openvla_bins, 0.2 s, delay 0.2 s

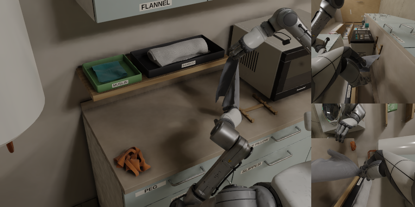R 331 -203 1332, -48 32 82, -68 45 -57, 0, tips 19 52 134, 27 59 137, 7 52 136, -12 51 132. L 271 60 1296, -28 -4 96, -85 48 -23, 36, tips 14 -25 134, 25 -77 135, 6 -77 135, -11 -78 132. Base. Camera 996, -1 -80 -61

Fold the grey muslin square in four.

128 128 128 128 128 128 0 128 128 128 128 128 128 128 128 128 128 128 128 128 128 128 128 128 128 88 128 128 128 128 128 128 128 128 128 128 128 128 128 128 128
